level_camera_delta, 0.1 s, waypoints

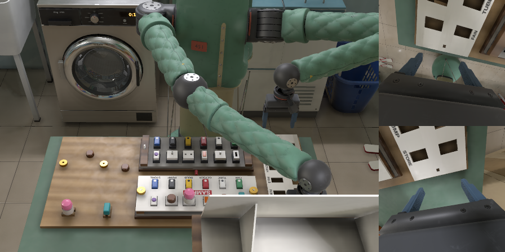R 348 1164 846, 0 100 5, 100 0 1, 90. L 340 1166 1265, 0 100 -5, -100 0 -2, 90. Base. Camera 1232, 1 68 73, 100 -2 0

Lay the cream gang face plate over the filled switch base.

R497522506500500500500 L500520499 B500500500
